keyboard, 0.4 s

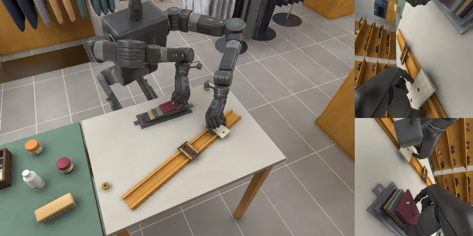R -8 816 784, -47 86 -17, 41 5 -91, 32, tips 15 14 124, 15 78 125, 6 45 63, -10 43 55, -22 42 50. L 182 851 662, 36 85 -39, 73 0 68, 45, tips 15 -6 125, 15 -87 125, 7 -44 74, -10 -40 66, -21 -39 59. Base. Camera 872, 0 76 65, 100 0 0

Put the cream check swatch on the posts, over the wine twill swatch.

R> d1 f10 w2 k5 j1 x15 L> a1 s1 x8 thumb 0 -5 0 index 0 8 0
